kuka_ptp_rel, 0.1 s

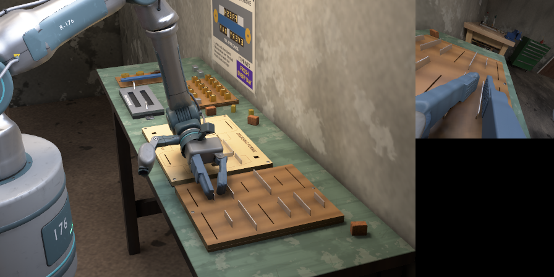R joints -50 65 103 -61 76 -15, 450 170 18, 38 -86 -34, -91 -42 6, 13. Torso joints 268. Base. Camera 586 -912 651, -12 90 -42, 99 11 -3

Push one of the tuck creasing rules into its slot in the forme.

PTP_REL {A1 0.02, A2 0.03, A3 -0.13, A4 0.00, A5 0.05, A6 -0.09}
